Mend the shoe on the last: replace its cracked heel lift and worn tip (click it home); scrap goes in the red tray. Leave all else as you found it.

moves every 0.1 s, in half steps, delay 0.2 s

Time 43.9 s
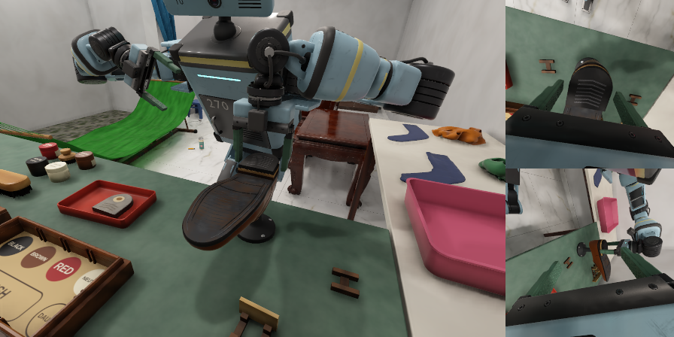C528 R447532417581550469547413483110e352528488 L508558364499600498593500464093e583519371

L503460511
L510456524
L519464543
L526476560e525482516
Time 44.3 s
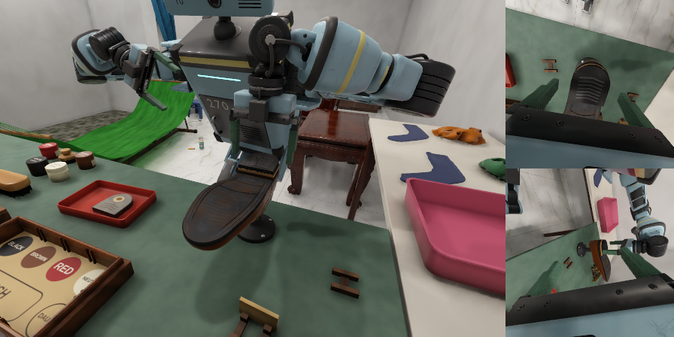C528 R447532417581550469547413483110e352528488 L508552365499600498593500464110e583518371

L530484569
L529486567
L522490551503500499500
L515494534
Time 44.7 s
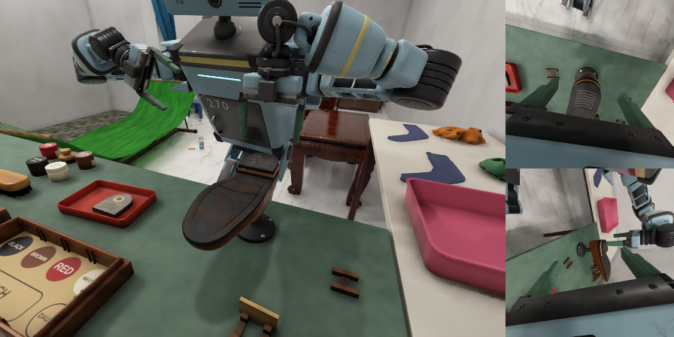C528 R447532417581550469547413483110e352528488 L514546378499600497593500464110e588514374

L508498518
hold
hold
hold
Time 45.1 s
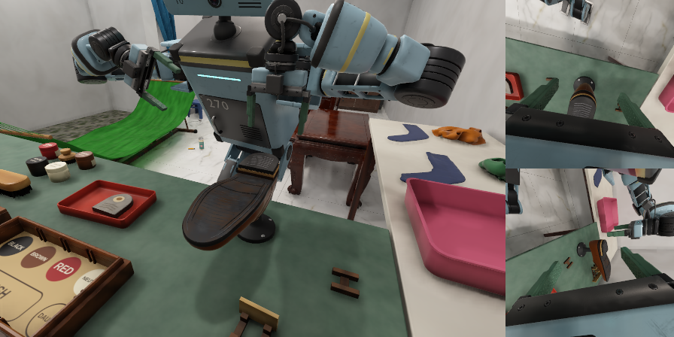C528 R447533417581550469547413483110e352528488 L516545384499600498593500464110e590513375

hold
hold
hold
hold
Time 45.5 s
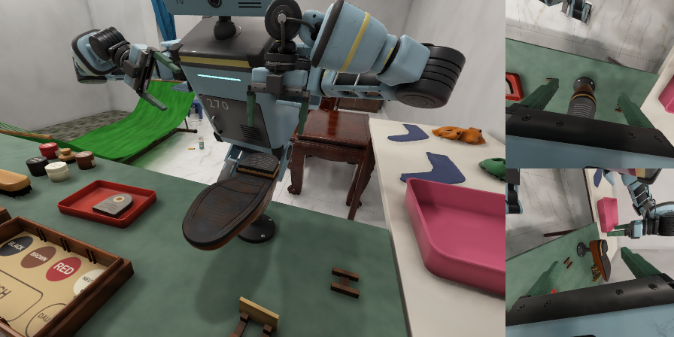C528 R447533417581550469547413483110e352528488 L516545385499600498593500464110e589513375

hold
hold
hold
hold
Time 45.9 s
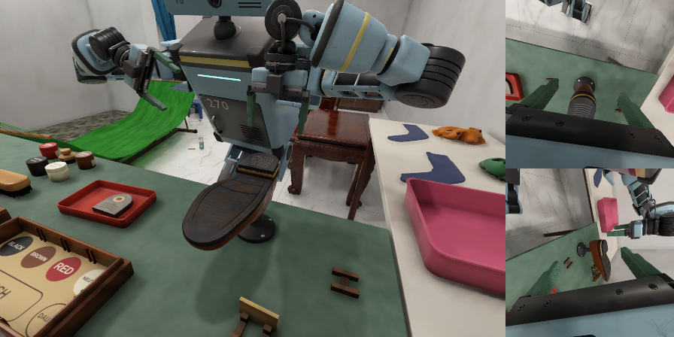C528 R447532417581550469547413483110e352528488 L516545385499600498593500464110e589513375

done
